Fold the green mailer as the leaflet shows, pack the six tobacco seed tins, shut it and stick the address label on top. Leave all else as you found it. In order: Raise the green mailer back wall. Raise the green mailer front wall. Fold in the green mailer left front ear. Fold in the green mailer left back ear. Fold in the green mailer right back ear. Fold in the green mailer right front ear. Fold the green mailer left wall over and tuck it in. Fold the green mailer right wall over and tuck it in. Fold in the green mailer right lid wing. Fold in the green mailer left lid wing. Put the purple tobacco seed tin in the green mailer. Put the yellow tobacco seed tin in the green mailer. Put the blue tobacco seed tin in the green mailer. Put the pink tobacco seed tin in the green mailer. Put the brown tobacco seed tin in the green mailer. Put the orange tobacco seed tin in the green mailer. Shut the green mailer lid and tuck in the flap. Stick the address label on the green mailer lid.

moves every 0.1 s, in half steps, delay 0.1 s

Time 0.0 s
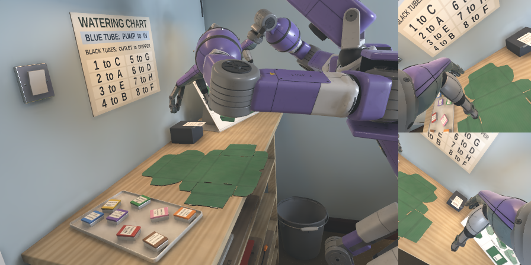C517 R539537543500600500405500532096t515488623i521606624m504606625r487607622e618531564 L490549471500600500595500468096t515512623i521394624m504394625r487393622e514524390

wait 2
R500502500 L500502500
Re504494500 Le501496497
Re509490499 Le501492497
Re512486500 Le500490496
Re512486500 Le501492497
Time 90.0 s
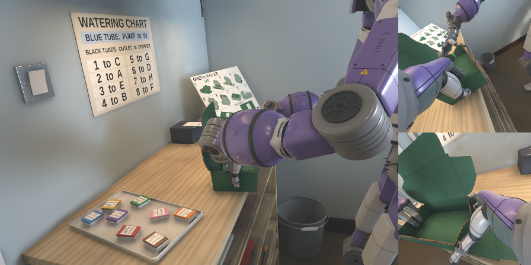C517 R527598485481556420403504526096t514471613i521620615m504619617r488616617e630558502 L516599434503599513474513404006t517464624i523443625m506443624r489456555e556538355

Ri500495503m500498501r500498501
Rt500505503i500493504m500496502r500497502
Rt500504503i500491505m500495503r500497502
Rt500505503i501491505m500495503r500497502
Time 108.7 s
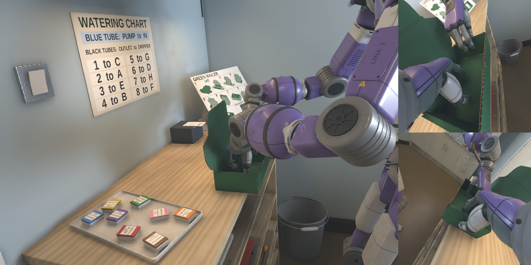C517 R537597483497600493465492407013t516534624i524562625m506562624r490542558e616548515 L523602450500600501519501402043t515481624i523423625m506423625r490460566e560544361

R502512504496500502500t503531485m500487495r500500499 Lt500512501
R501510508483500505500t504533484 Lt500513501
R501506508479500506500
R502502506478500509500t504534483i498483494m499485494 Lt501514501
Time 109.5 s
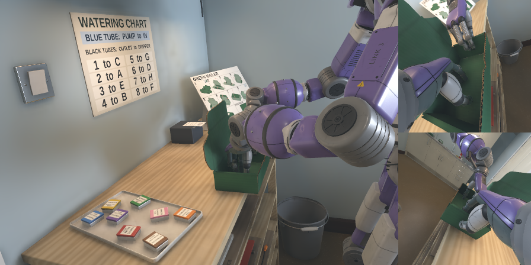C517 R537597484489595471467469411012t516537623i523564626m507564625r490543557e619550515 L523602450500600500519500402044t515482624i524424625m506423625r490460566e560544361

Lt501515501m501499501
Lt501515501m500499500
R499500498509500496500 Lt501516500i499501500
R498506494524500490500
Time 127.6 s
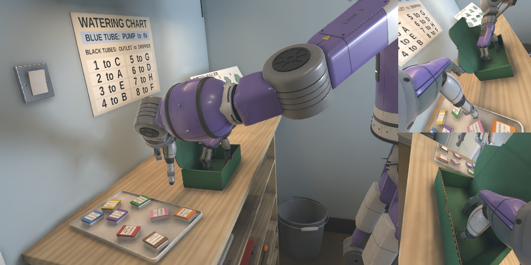C517 R505602473500600499412499452047t515515624i523577625m506576625r490541566e597546500 L475579425497598518513518403096t515512623i523395624m506394625r490460566e540521360

L556502494507488501500
Rt500503501 L552502507507484501500
Rm500501501 L552502518509478501500i502499499
Rt501504500i500502500 L550502527509476501500i503498499
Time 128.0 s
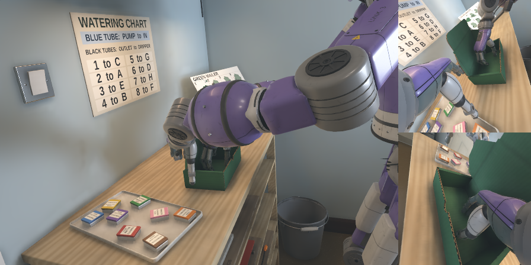C517 R505602472501600500412500452048t515514625i524577625m506577625r490541566e597546500 L487580426493597523528524407096t515512623i521397625m506394625r490460566e548522346

L546504538507474501500
Rt500505500 L536504546508472503500i505494498
L526504552508474503500
L511504554508474503500i504492497
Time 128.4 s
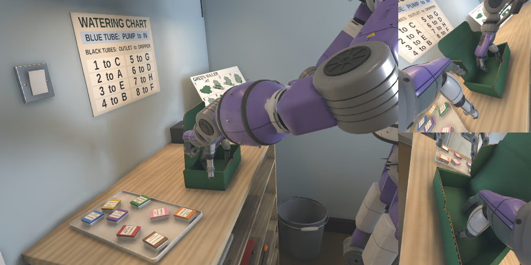C517 R505602472500600500412500452048t515515625i524578625m506578625r490541566e597546500 L494580434487596525543528414096t515512623i524397625m506394625r490460566e551523343

Rt500506500i499499500 L497504557509474505500
Rm501501501 L482504552507472506500i502494497
Ri500499500 L473504545506470504500i501495498m501499500
L465506536504470505500i498498499m501497500e519556553
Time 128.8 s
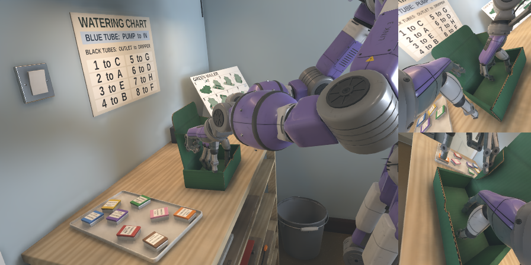C517 R505602472500600500412500452048t515515625i523577625m506578625r490541566e597547500 L492581444479594527559534427096t515512623i526394624m506397625r490460566e556535351

Rt500506500 L459508527504474505500i498500500
L484506509502482506500i498501500m501494500
L531502485
L561500464m500496499
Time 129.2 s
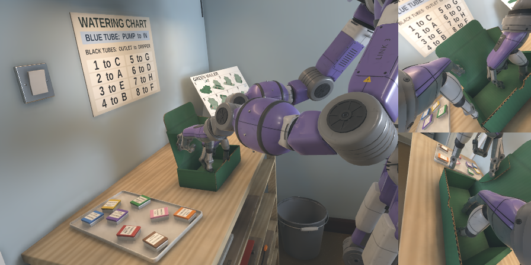C517 R505602473500600500412500452042t515520624i524577625m507579626r490541566e597547500 L493581445473593526567538436096t515512623i524398626m507392626r490460566e561542355

Rt500499500m500499500 L565498452
Rt500498500 L560498450m499501499
Rt501497500 L559500454m499502500
Rt501497500 L544500469
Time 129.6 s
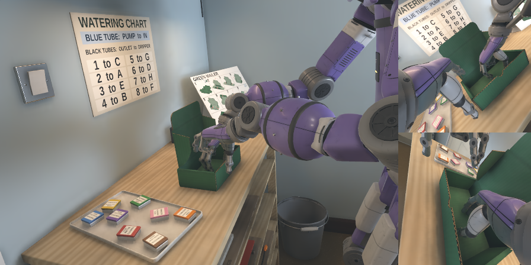C517 R505602472500600500412499452043t515520624i524577625m506578625r490541566e597547500 L504581436473593526567538436096t515512623i524399626m506393625r490460566e572541343

Rt501496500 L523502487
Rt501496501m500499501 L504502498
Rt501495501
Rm500499501
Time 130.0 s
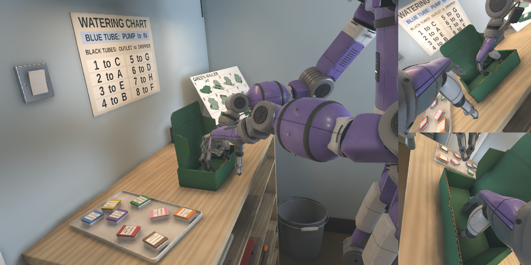C517 R505602472499600499412499452043t515519624i524577625m506577625r490541566e597547500 L507581434473593526567538436096t515512623i524399626m506393625r490460566e574540341

Rt501495501
Rt501494501
R510514503 L498496494496496495500t500490502i500502500m500505501
R510494503t502493501 L497486477490490485500t500485502i500507500m500511501
R510464504t502493501 L496476465482484477500t500484501i500508499m500512500
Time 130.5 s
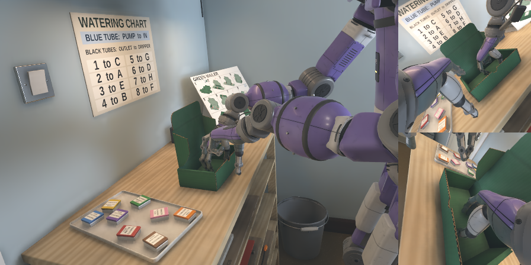C517 R506602472500600500412500452047t515515624i524577625m506577626r490541566e598547500 L507580432477595522570532437089t515504625i523403627m506398626r490460566e573539340

R510422509t500499500 L495472461479482474500t500489500m500511500
R525406514t499503500m500500499 L497474460478482472500t500491500i500507499m500511500
R551416520 L496476458477482470500t500494500i500511500m500512500
R572438533 L496480465481484475500t500494500i500512500m500511500
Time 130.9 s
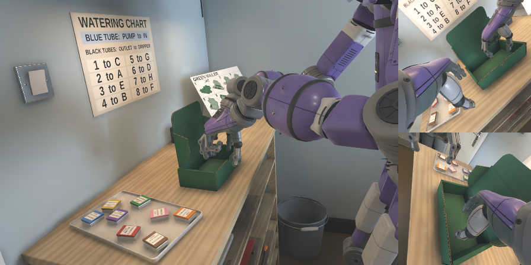C517 R511584475499600500412499452047t515515625i524577625m506577625r490541566e603547507 L507574423494600505582508444063t515491625i523413625m506414626r490460566e565534340

R575468558 L500490483490490487500i500505500m500505500
R571486579501504497500 L500498496496498495500t500497500i500503500m500503500
R566490592500508496500 Lt500500499
R560488594500512496500 L500502500t500493500i500505500m500505499r500500499
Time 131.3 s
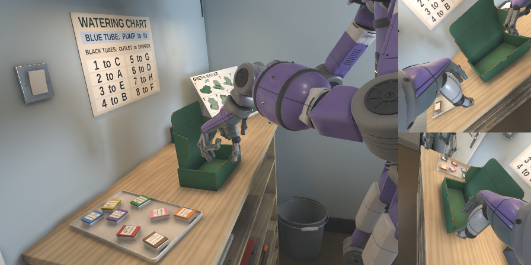C517 R528578493500600500410500456046t515516625i524577625m506577625r490541566e617547519 L507573420500600500585500447052t515487624i523421625m506420626r490460566e563532341

R559486597500514496500 Lt500499500i500501500m500501500r500500501
R560486594500514496500 Lr500500501
R558486595500514496500 Lr500500501
R557486593500512496500
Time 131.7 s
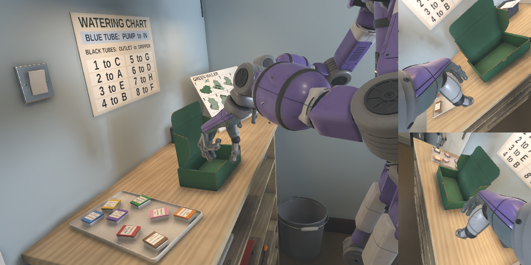C517 R539576511502600500407502464046t515516625i524577625m506577625r490541566e631542530 L507573420500600500585500447050t515486624i523422625m506421626r490460567e563532341

R557486593502512495500
R558486595502514495500
R557486593500514496500
R557486593500512496500
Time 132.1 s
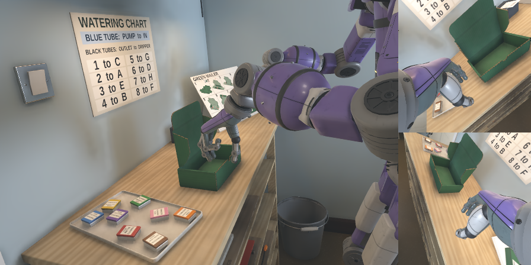C517 R551572530505600501404505474046t515516625i524577625m506577625r490541566e644534538 L507573420500600500585500447050t515486624i523421625m506421626r490460567e563533341

R556486596500514496500
R556484596500514496500
R557484593502512495500
R549488579503510497500
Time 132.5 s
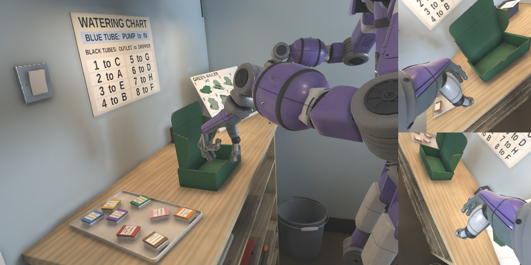C517 R563568550508600501402508483046t515516625i524577625m506577625r490541566e655524543 L507573420500600500585500447050t515486624i523421625m506421626r490460567e563533341

R527494545
R508500514499504498500
R500500500
hold
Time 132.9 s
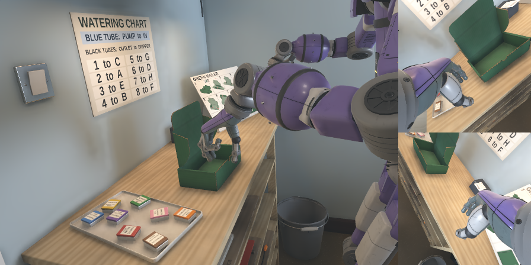C517 R567568556509600501401509486046t515516625i524577625m506577625r490541566e657521543 L507573420500600500585500447050t515486624i523421625m506421626r490460567e563533341

B500501500
R500502500 B502505500
B504510500
B507517500
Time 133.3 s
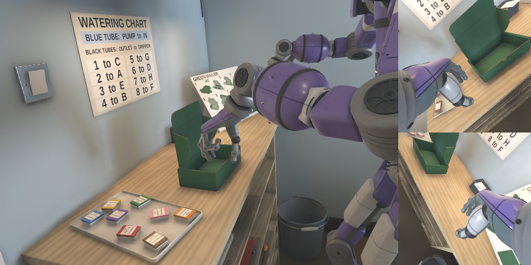C517 R566568555509600501401509486046t515516625i524577625m506577625r490541566e656521542 L506573419500600500585500447050t515486624i523421625m506421626r490460567e562533339

B510523500
B512527499
B513531499
B514534500
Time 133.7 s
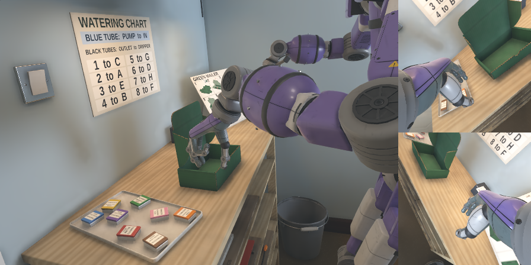C517 R557568547509600501401509486046t515516625i524577625m506577625r490541566e648521533 L497573411500600500585500447050t515486624i523421625m506421626r490460567e553533331

B514536500
B515536499
B514535499
B514533500
